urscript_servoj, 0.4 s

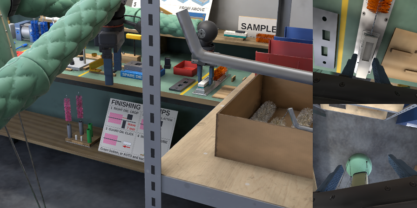R joints 72 58 -57 129 -86 110 -111, 586 -259 304, 0 0 -100, 0 -100 0, 110. L joints 61 55 -66 89 74 -89 99, 828 444 39, 0 0 -100, 93 -37 0, 38. Torso joints 679. Base. Camera 839 -1480 726, -10 92 -38, 99 11 -1
servoj([1.2582, 1.0121, -0.9879, 2.2561, -1.5059, 1.9158, -1.9354]) # right
rq_move(0) # right
servoj([1.0623, 0.9637, -1.1505, 1.5563, 1.2860, -1.5518, 1.7268]) # left
rq_move(168) # left
set_torso([0.679])
set_base([0.000, 0.000, 0.0000])

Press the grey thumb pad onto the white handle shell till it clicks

servoj([1.2583, 1.0123, -0.9877, 2.2572, -1.5057, 1.9159, -1.9344]) # right
servoj([1.0861, 0.9920, -1.1259, 1.5876, 1.2993, -1.6016, 1.7688]) # left
rq_move(184) # left
set_base([0.000, 0.000, 0.0001])
